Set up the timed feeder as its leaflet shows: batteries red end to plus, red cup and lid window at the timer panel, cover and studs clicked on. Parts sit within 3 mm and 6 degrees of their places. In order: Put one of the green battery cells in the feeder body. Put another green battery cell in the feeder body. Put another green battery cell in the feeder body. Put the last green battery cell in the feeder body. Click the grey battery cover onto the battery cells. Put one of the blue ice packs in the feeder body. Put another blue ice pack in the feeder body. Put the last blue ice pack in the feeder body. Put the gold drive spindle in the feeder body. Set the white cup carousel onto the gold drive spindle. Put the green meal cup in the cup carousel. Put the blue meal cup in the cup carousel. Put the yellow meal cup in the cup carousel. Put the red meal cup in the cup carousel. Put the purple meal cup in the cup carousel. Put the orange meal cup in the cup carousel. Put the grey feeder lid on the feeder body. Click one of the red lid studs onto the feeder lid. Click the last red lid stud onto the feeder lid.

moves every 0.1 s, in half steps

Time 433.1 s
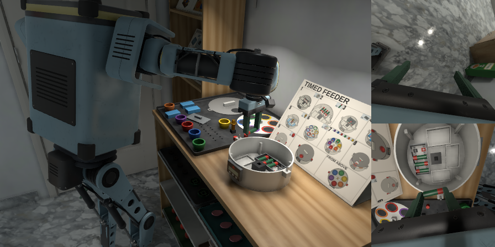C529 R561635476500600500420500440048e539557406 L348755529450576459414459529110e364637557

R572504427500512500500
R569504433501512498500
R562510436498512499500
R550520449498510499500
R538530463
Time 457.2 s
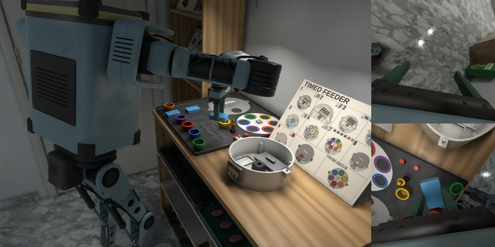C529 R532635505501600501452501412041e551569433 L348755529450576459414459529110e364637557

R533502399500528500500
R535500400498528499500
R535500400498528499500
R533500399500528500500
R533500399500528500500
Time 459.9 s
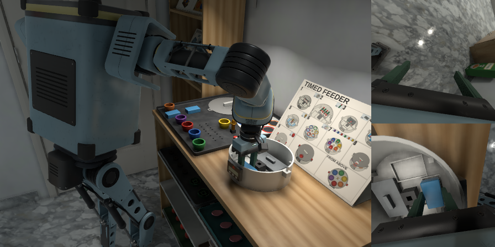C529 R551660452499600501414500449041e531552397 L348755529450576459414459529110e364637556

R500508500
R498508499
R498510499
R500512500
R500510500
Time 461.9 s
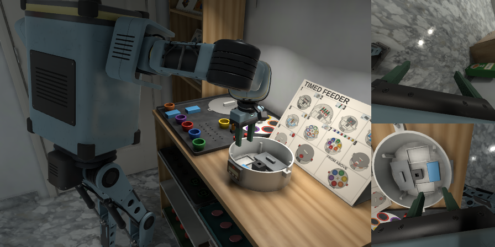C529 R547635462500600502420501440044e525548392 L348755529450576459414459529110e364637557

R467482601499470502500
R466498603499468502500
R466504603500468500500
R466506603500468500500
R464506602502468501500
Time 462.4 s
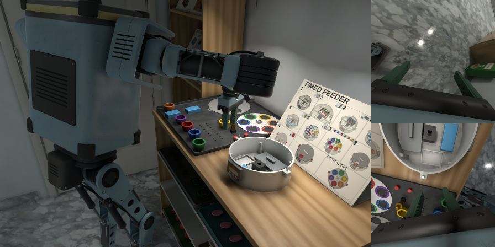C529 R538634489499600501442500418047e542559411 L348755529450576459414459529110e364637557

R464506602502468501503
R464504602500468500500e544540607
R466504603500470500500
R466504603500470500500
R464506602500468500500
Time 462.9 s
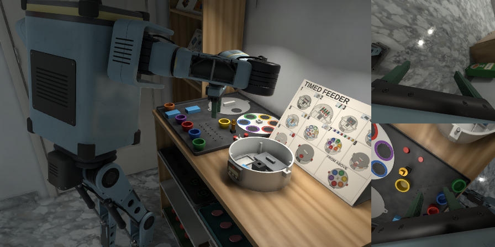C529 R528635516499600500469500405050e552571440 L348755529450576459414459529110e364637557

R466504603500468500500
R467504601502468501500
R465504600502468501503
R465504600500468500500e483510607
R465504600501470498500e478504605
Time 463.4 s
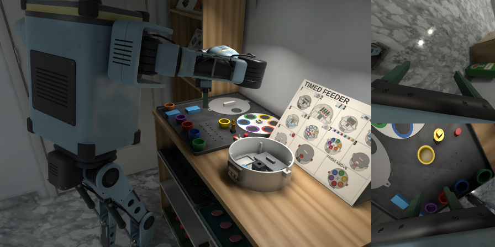C529 R519636544499600500499500400053e551577470 L348755529450576459414459529110e364637557

R464506602503470499500
R466508598502468501500
R467506599502468501500
R468514597500470500503
R469526591500472500500
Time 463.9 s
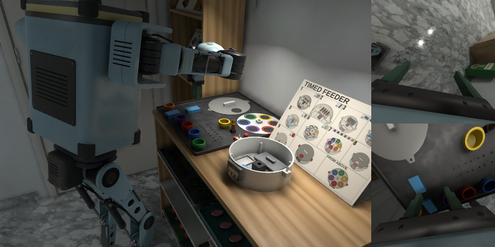C529 R509639571500600499528499404056e541579497 L348755529450576459414459529110e364637557

R475540574503476499500
R482552555503482499500
R489554532503490499500
R496548516502494501500
R500538506
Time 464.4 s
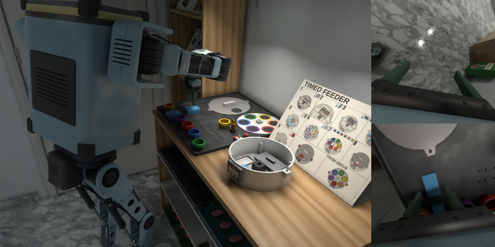C529 R505651582500600500540500408056e530584509 L348755529450576459414459529110e364637556

R499526502
R500512500
hold
hold
hold
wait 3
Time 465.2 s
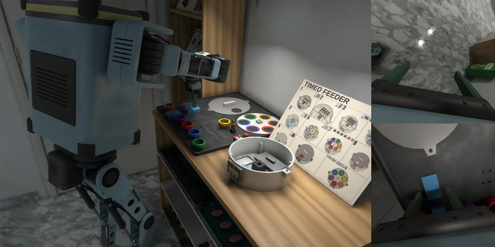C529 R505654583500600501540501408056e529586509 L348755529450576459414459529110e364637556

R504512501498498499500
R505524504499496497500
R503532503e491506507
R503530503500498500500
R501522503
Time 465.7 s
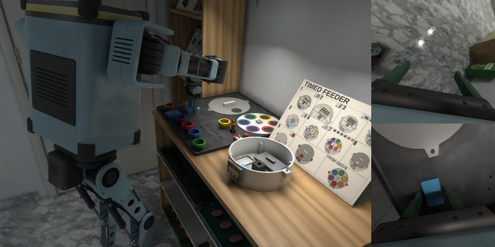C529 R506661583500600500542500409056e527588511 L348755529450576459414459529110e364637557

R498516499
hold
hold
R502500501500500500480
hold
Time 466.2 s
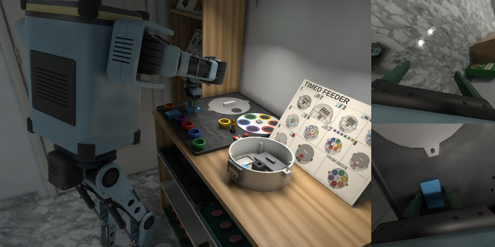C529 R506662583500600500542500409048e526589511 L348755529450576459414459529110e364637557

R500500500
hold
hold
R500500500500500500494
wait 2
R500482500
R500460500
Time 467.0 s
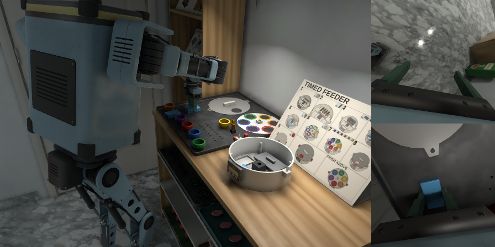C529 R506659583500600500542500409041e526588511 L348755529450576459414459529110e364637556

R501434496
R504418491
R512410475
R517416457500498500500
R528434436e555464442
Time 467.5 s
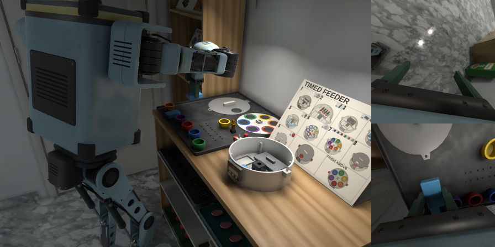C529 R509638576501600501543500410041e535579505 L348755529450576459414459529110e364637557

R534458419499498502500
R539480408
R540494404497496501500
R540502404
R540504404500498500500
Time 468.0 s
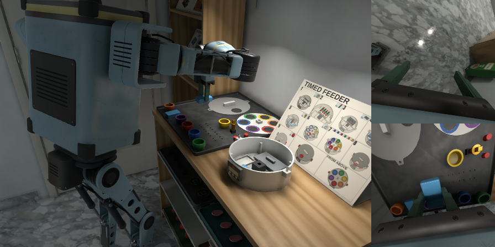C529 R520634551500600500545500411041e549575482 L348755529450576459414459529110e364637557

R540504404500498500500
R540502404e522484401
R540502404497498501500e514480400
R540502404498496499500e505482399
R539502406500496500500e500480397
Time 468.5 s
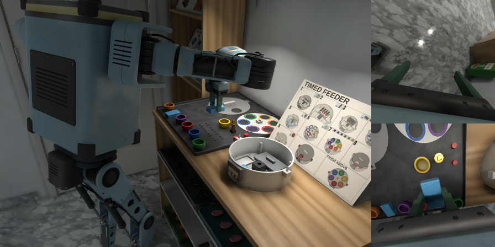C529 R531635525501600500547500412041e554571454 L348755529450576459414459529110e364637556

R538504403
R540500404500498500500
R540500404
R537502405498498499500
R538502403497498501500
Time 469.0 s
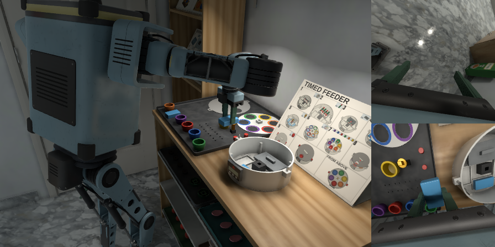C529 R542636499501600500549500413041e549565425 L348755529450576459414459529110e364637557

R540502404500498500500
R540502404500498500500
R539504408500496500500
R536508415
R526518433
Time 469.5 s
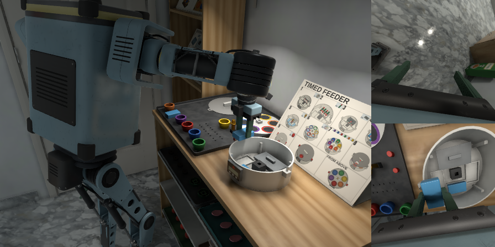C529 R552638475500600501551501414041e537556404 L348755529450576459414459529110e364637557

R519532452498500499500
R510548474
R506556491
R500554500
R500548500
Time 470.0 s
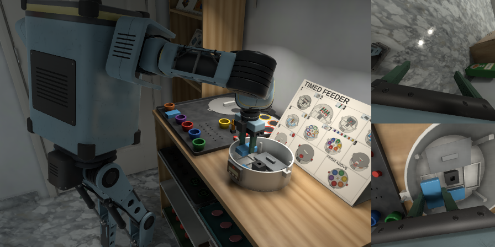C529 R554651470500600500551500414041e537557404 L348755529450576459414459529110e364637557

R500534500
R500522500
R500510500
hold
hold
R500500500500498500500
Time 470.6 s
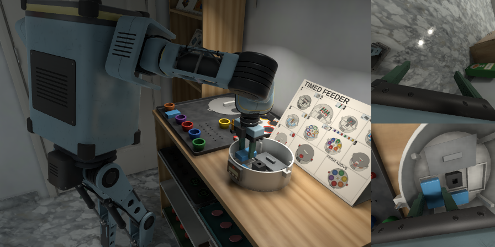C529 R554656470500600500551500414041e539558406 L348755529450576459414459529110e364637557

hold
hold
hold
R494508504
R490518509
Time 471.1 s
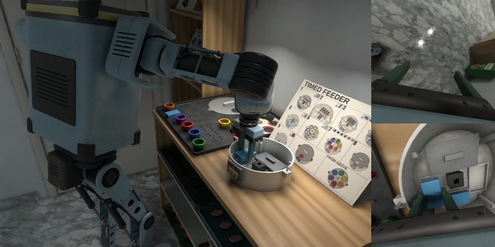C529 R553657471500600500551500414041e539559407 L348755529450576459414459529110e364637557

R491526507
R497526501
R500522500
R500516500
R500510500
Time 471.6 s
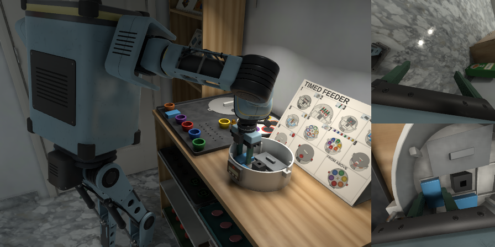C529 R552663472500600500551500414041e541561410 L348755529450576459414459529110e364637557

hold
hold
R500500500500500500510
R500500500500500500503
R499498502502500501500
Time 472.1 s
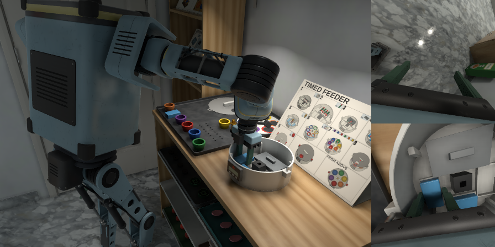C529 R552663471500600500551501414044e541561410 L348755529450576459414459529110e364637557

R499482502
R500460500
R500434500
R499414504e477480465
R493404512
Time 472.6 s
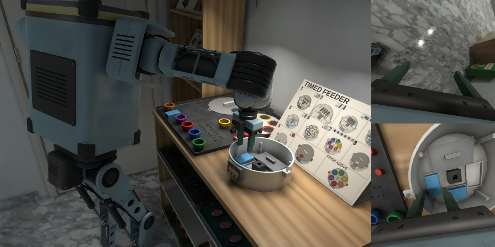C529 R552646472500600501551501414044e537557404 L348755529450576459414459529110e364637557

R484408524
R465436546499502502500
R448462572
R440484586
R440498588
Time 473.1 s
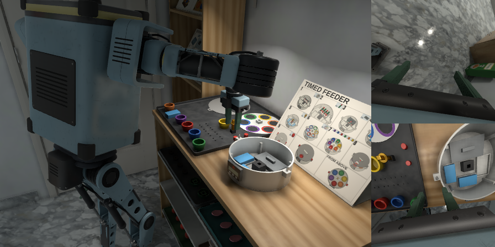C529 R540634488500600501551501414044e541559410 L348755529450576459414459529110e364637556

R437504589500502500500
R437506589
R438506587500502500500
R438506587e530530609
R436506586500502500500e522526614
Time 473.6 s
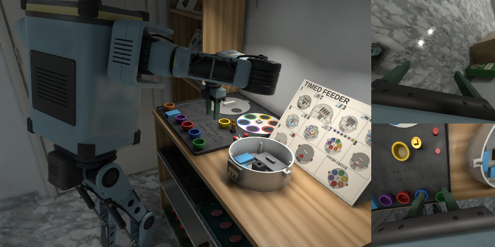C529 R523635511500600500549500413044e552569437 L348755529450576459414459529110e364637557

R438504587e513528615
R438504585e503528613
R436506586501502503500e494526614
R438504587
R438506587500502500503
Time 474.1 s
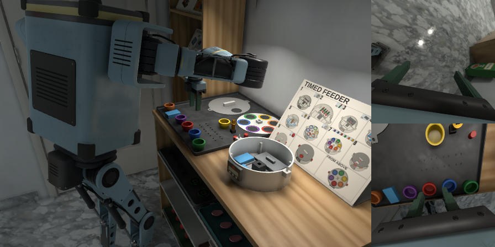C529 R506636535500600500548500412044e552576468 L348755529450576459414459529110e364637557

R437504585
R437504585
R438504585
R439508583502502501500
R440516582
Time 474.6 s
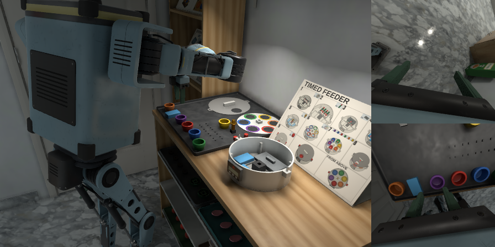C529 R489638558500600500546500411047e541581496 L348755529450576459414459529110e364637557

R445526575500502500500
R454540562e449514559
R466552547
R481554527503500499500
R491550512
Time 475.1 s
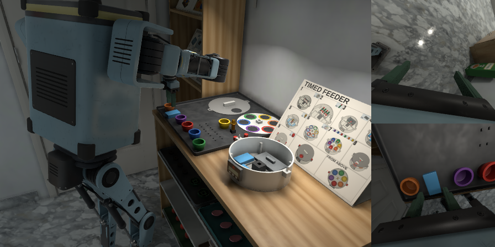C529 R479650571500600500546500411047e528586510 L348755529450576459414459529110e364637557

R498536506
R499524502
R500512500
hold
hold
hold
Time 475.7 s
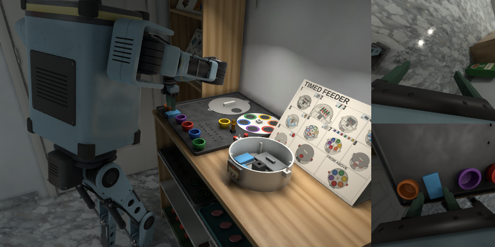C529 R479654571500600500546500411047e526589510 L348755529450576459414459529110e364637557

hold
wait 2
R504512500500496500500
R509524499498492499500
R509530499498492499500
R506528500
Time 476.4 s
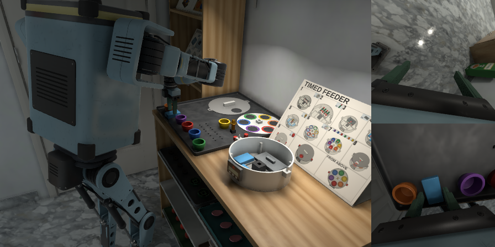C529 R480659571500600500550499413047e526591510 L348755529450576459414459529110e364637557

R503522499500498500500
R500516500
hold
hold
hold
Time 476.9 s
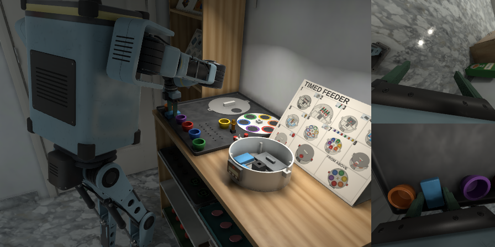C529 R480662571500600499550499414047e525592510 L348755529450576459414459529110e364637557

R502500501500500500489
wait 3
R500500500500500500494
hold
hold
R500482500
R500458500
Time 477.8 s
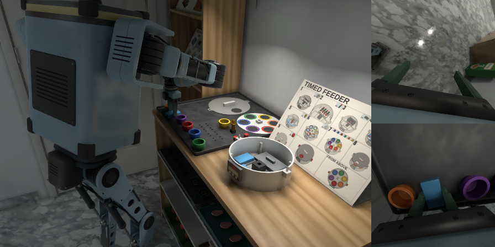C529 R480661571500600499550499414041e525592510 L348755529450576459414459529110e364637557

R503430497
R507414488499500502500
R518406475e540452481
R530414458e547452467
R544438438
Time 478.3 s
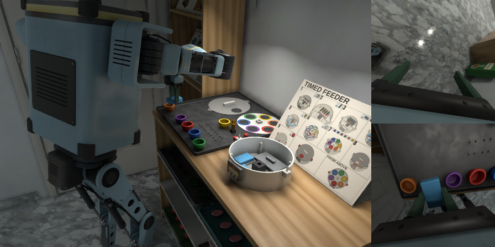C529 R484639566500600500551500414041e534581506 L348755529450576459414459529110e364637557

R554462422500500500500
R560484414
R560496412
R561502410
R561504410
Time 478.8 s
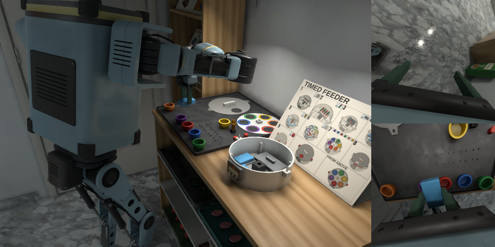C529 R500634543500600500551500414041e548577481 L348755529450576459414459529110e364637556

R561502410
R561502410e522476390
R561502410
R560502412
R562502413
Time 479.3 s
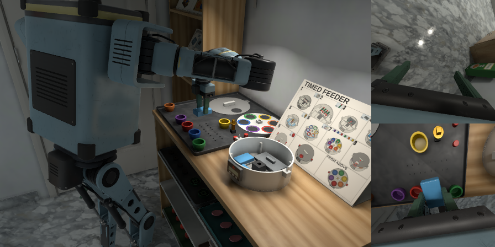C529 R517635519500600500551500414041e553572450 L348755529450576459414459529110e364637556

R563500411498498499500
R561500410
R561500410
R561502410
R561502410
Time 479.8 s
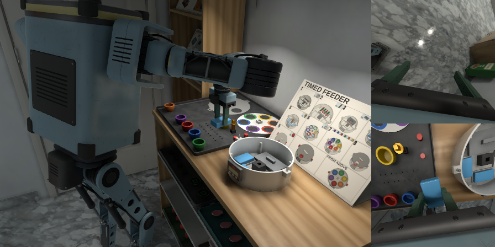C529 R534635495500600500551500414041e546563420 L348755529450576459414459529110e364637556

R561500410
R561500410
R561500410e450470431
R559500409e449478439
R559500409
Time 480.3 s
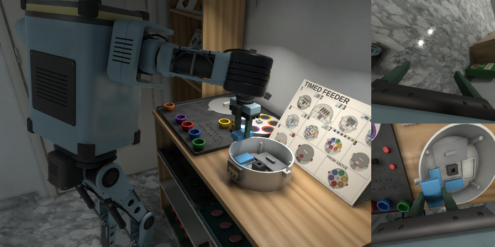C529 R551636471500600500551500414041e533555400 L348755529450576459414459529110e364637557

R561500410
R560500414
R554506418
R544518431
R535528449
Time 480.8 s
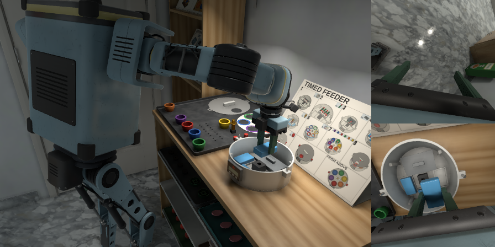C529 R566638449500600500551500414041e525550392 L348755529450576459414459529110e364637557

R519544473
R506556491
R501558498e518518514
R500550500
R500536500501498498500
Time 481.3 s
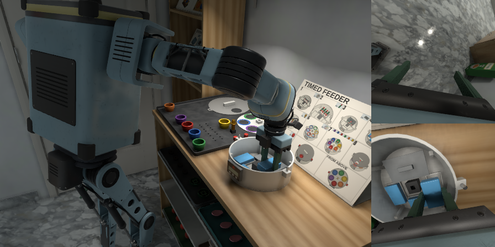C529 R569652445500600500551500414041e529553395 L348755529450576459414459529110e364637557

R498524499
R500510500
hold
R500500500
hold
hold
R500500500
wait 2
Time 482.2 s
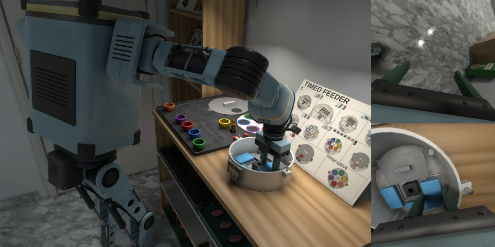C529 R569655445500600500552500414041e530553396 L348755529450576459414459529110e364637557

R501504492499502502500
R501510486501504503500
R503520488
R502526494
R500524500
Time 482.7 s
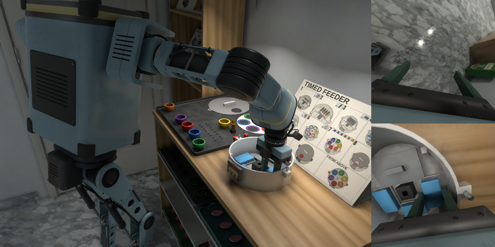C529 R569660443499600501550501414041e531554397 L348755529450576459414459529110e364637557

R500520500
R501516498
R500512500
R500506500
R500502500
hold
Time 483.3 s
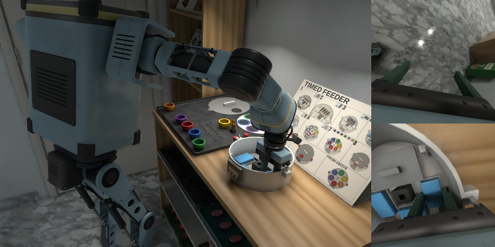C529 R569663443499600501550501413041e533555399 L348755529450576459414459529110e364637557

hold
R500502500500500500510
R500502500500500500503
R500492500
R500472500
R498446499
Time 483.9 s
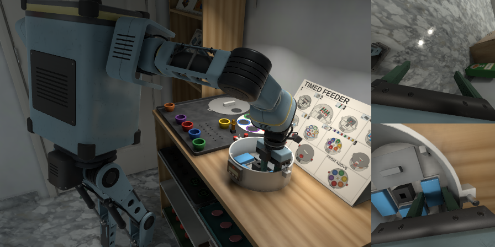C529 R569661443499600500550501414044e531554398 L348755529450576459414459529110e364637557

R499420502
R498406510e465484469
R496404520501500503500e471490476
R491420544501502503497e490496492
R485448576e519508516
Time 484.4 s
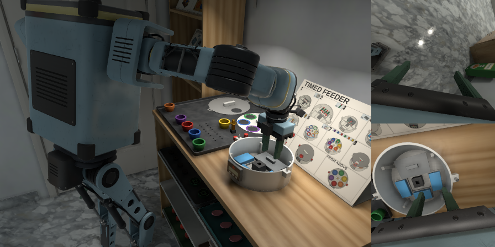C529 R568637447499600501550501413041e524550392 L348755529450576459414459529110e364637557

R481476598500504500500e540518535
R480494606e553526551
R480504606500504500495
R479506608500504500500
R477510607
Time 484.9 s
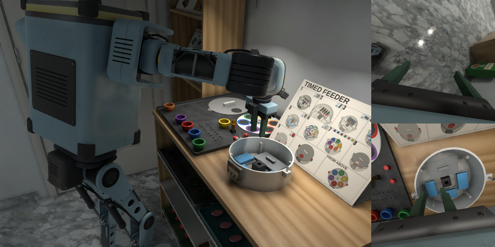C529 R562635475499600500547501412036e538557405 L348755529450576459414459529110e364637557

R480508606500504500500
R480508606500504500495
R479506608500504500500
R478508605
R479508603500502500500e530524593
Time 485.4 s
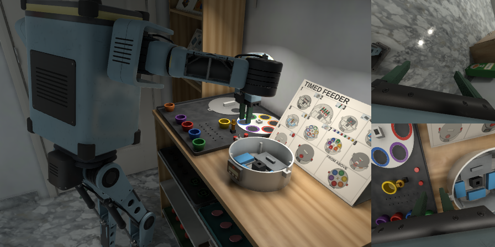C529 R556636504499600500544500410031e550566428 L348755529450576459414459529110e364637557

R481510598500504500496
R483512588501504498500
R484516573
R488520558
R492520538500502500500
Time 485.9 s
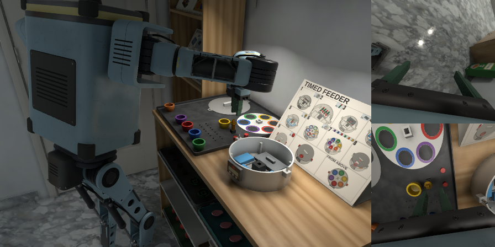C529 R552640526500600500542500409027e553572449 L348755529450576459414459529110e364637557

R495520519
R499514508
hold
R500502500
hold
